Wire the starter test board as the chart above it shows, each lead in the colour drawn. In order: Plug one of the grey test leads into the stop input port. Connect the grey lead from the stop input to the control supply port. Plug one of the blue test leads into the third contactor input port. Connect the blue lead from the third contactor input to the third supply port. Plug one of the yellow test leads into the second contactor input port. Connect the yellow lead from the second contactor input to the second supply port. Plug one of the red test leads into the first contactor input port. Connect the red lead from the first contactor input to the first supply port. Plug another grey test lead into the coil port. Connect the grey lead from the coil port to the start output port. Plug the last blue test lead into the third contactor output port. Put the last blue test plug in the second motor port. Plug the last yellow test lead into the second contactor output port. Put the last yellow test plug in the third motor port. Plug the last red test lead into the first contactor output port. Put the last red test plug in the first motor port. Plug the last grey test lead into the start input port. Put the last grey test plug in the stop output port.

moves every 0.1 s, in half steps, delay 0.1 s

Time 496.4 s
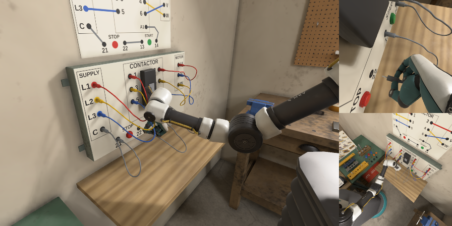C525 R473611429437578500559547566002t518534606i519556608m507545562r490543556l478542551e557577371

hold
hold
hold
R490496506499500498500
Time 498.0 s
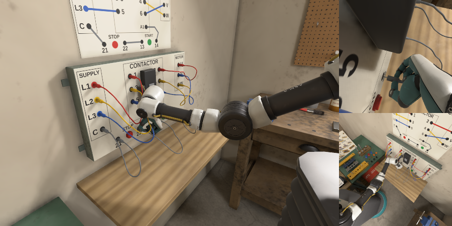C525 R467611433439579499560547565002t518534606i518556608m507545562r490543556l478542551e549567373

R498492504
R493494504
R491496505t501509495i502491495
R490494506t501511495i502489494
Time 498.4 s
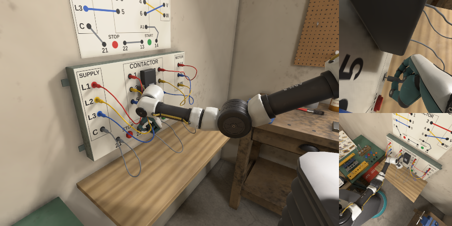C525 R466611434439579499560547565002t517534606i519556608m507545562r490543556l478542551e548566374

Rt502512494i502488493
R497494502t503514493i503487492
Rt503515492i502485491
Rt504516492i500484490
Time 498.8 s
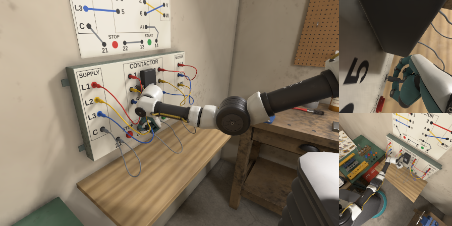C525 R465611435439579499560547565001t515535606i520557608m507545562r490543556l478542551e547564374

hold
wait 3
Rt502508496i501492495
R501496497t500501500i500499500
R502496496t500498500i500502500
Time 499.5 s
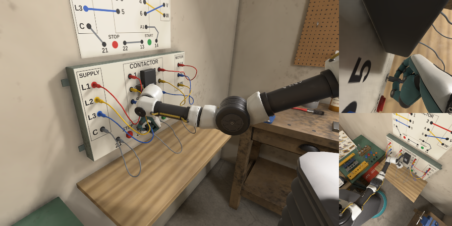C525 R465610435439579499560547565001t515535606i518557608m507545562r490543556l478542551e547564374

R504496495t500496500i499504500
R508500491
R513502486i500502500
R515504482t502501500i500502499m500499505r500499502l500500502
